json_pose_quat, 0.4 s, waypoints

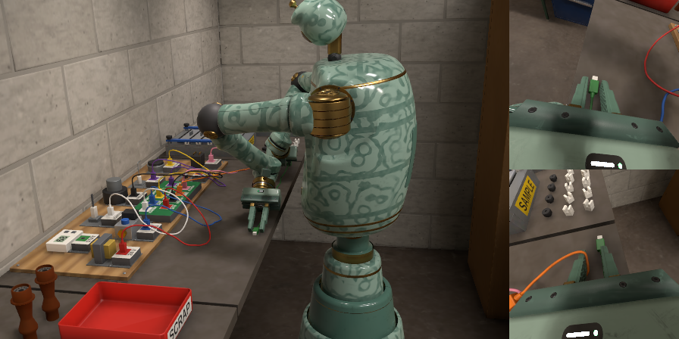R 276 -450 23, 3 -81 -59, -100 -3 -1, 25. L 266 154 16, 1 82 -58, 100 -1 1, 23. Base. Camera -35 1531 641, 20 -93 -31, -98 -20 -4
{"right": {"position": [0.276, -0.450, 0.023], "rotation": [0.313, 0.635, -0.624, 0.331], "gripper": 0.025}, "left": {"position": [0.266, 0.154, 0.016], "rotation": [0.321, -0.630, -0.626, -0.330], "gripper": 0.023}, "base": [0.000, 0.000, 0.000]}

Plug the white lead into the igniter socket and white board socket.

{"right": {"position": [0.269, -0.461, 0.020], "rotation": [0.319, 0.633, -0.625, 0.326], "gripper": 0.023}, "left": {"position": [0.264, 0.151, 0.018], "rotation": [0.321, -0.626, -0.629, -0.331]}}
